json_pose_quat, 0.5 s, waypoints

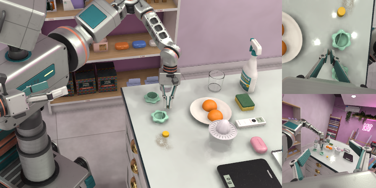R 377 -118 446, 33 94 -7, 87 -27 42, 144. L 512 438 39, 11 -17 -98, -84 -54 0, 11. Camera 1121 -798 1216, -41 66 -63, 84 54 2
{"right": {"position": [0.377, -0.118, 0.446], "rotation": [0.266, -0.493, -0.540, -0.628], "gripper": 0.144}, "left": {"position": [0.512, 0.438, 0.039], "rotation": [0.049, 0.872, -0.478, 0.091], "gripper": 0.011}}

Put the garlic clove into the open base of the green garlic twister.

{"right": {"position": [0.376, -0.118, 0.447]}, "left": {"position": [0.457, 0.456, 0.067], "rotation": [0.020, 0.968, -0.233, 0.093], "gripper": 0.008}}
